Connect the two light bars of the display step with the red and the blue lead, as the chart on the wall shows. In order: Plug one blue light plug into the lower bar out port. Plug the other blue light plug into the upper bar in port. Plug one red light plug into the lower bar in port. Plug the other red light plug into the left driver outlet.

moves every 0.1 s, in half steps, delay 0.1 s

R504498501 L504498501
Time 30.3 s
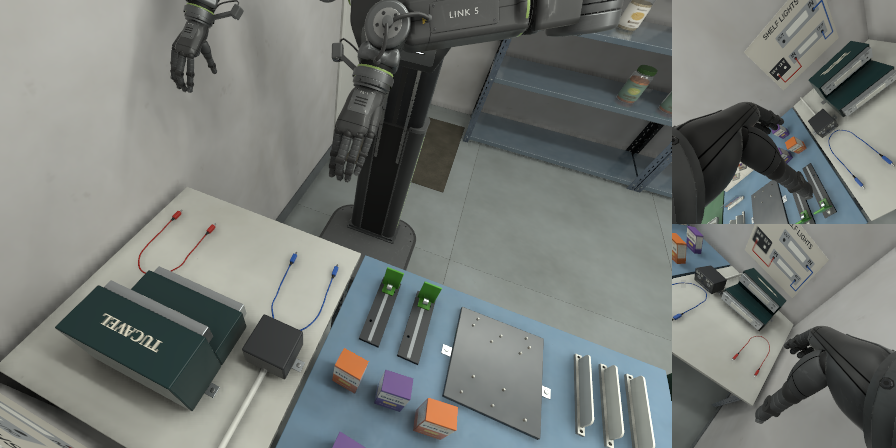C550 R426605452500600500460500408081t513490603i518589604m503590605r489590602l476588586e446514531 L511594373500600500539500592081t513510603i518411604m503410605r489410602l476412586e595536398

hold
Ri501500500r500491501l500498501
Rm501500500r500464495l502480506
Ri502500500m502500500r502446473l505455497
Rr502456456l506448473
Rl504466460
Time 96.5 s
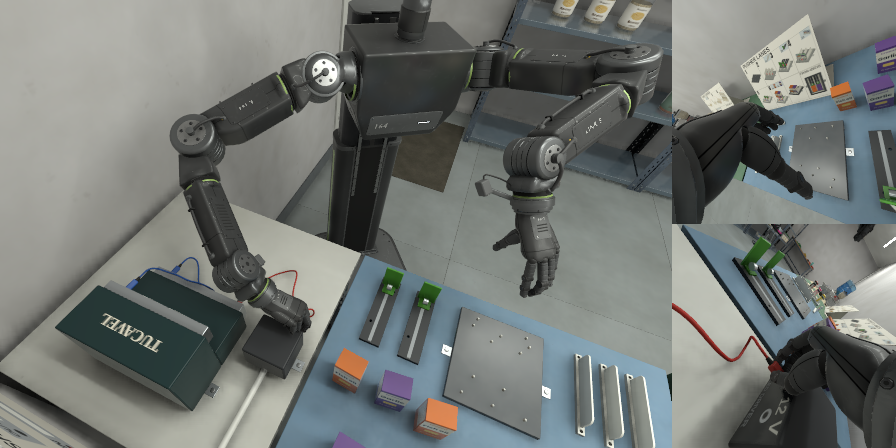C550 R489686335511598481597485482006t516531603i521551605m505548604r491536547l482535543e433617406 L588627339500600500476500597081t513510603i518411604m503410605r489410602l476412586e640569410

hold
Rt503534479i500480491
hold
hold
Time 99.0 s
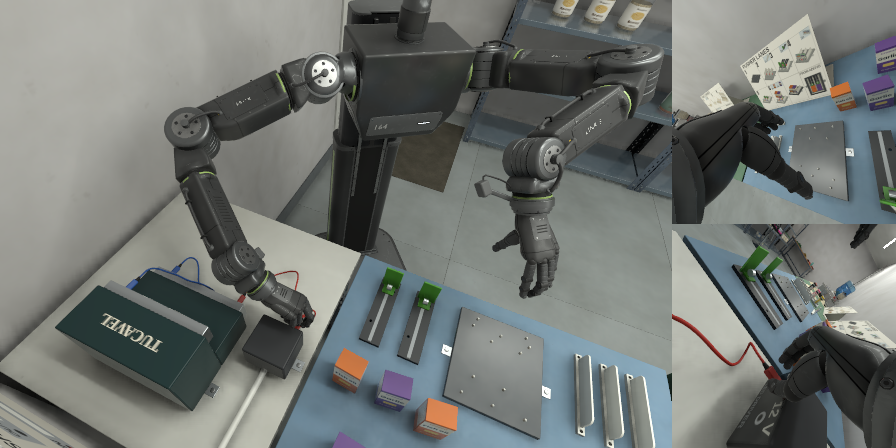C550 R489681337511598481597486482026t514521604i516560605m504558605r492534551l482533547e431614408 L588627338500600500476500597081t513510603i518411604m503410605r489410602l476412586e640569410

R514424542i503499501r500501503l500500501
R522430554r500500502l501499502
R528436560r500500502
R530444567t499500501i501499500l500500501
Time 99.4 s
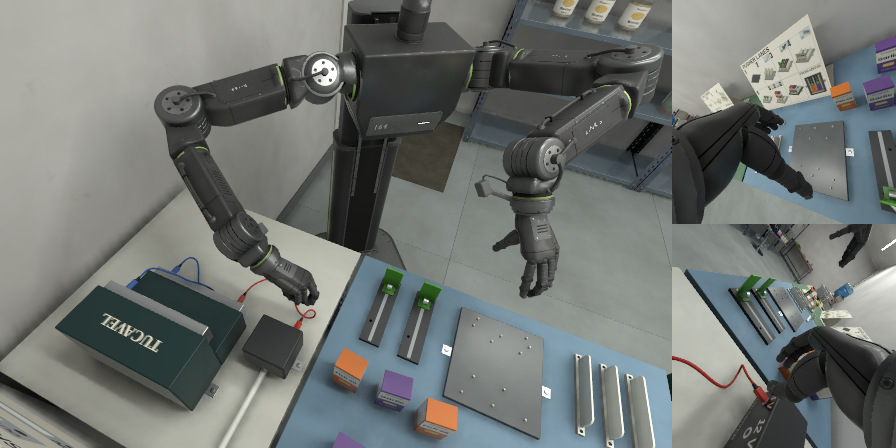C550 R491668345510597480597486481027t513520604i519559606m505559605r492534554l482533549e427605414 L588627338500600500476500597081t513510603i518411604m503410605r489410602l476412586e640569410

R532452568l500500501
R528462566
R526470556
R517482537
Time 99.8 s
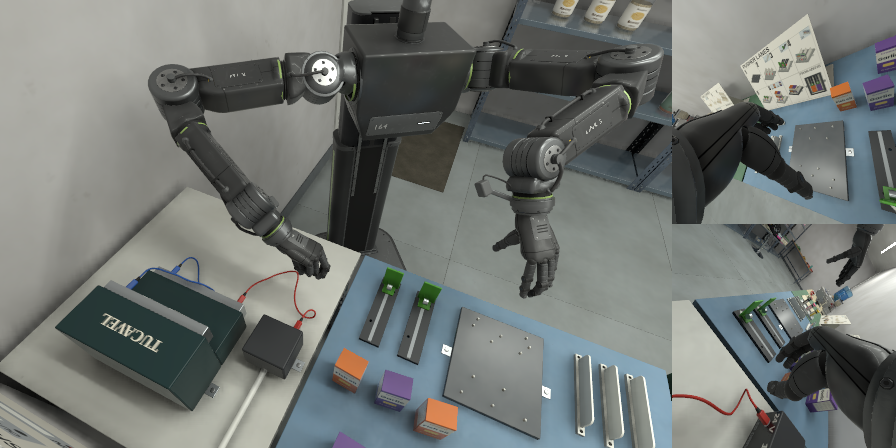C550 R496660356510597480597486481027t513519605i520559606m505559605r492534555l482532550e424597420 L588627338500600500476500597081t513510603i518411604m503410605r489410602l476412586e640569410

hold
hold
R502500504
hold
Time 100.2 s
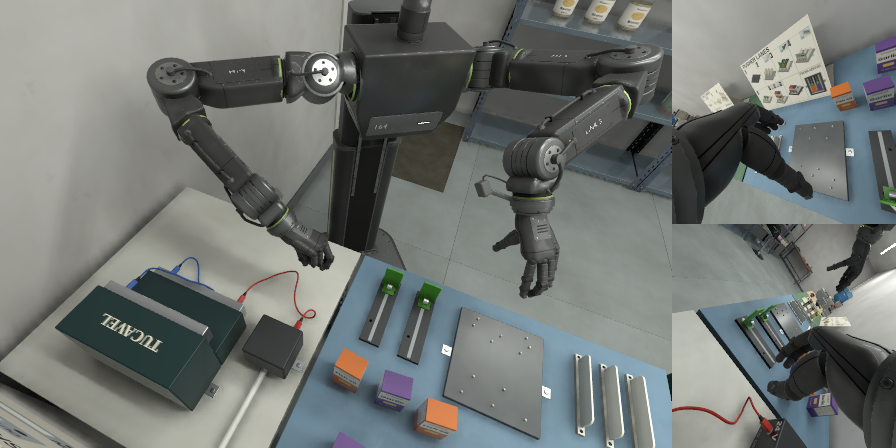C550 R498658359511598481597486482027t513520605i520559606m505559605r492534555l482532550e423595422 L588627338500600500476500597081t513510603i518411604m503410605r489410602l476412586e640569410

hold
hold
hold
hold
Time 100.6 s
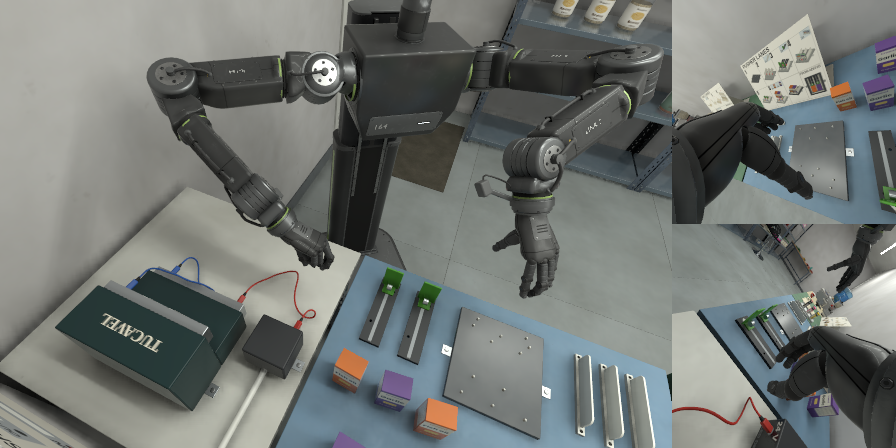C550 R498658359511598481597485482027t513520605i520559606m505559605r492534555l482532550e423595422 L588627338500600500476500597081t513510603i518411604m503410605r489410602l476412586e640569410

hold
hold
hold
hold
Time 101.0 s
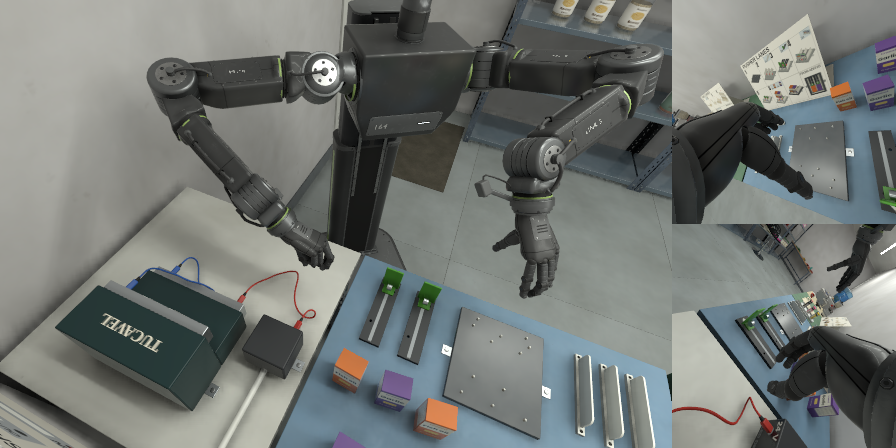C550 R498658359511598481597485482027t513520605i520559606m505559605r492534555l482532550e423595422 L588627338500600500476500597081t513510603i518411604m503410605r489410602l476412586e640569410

done
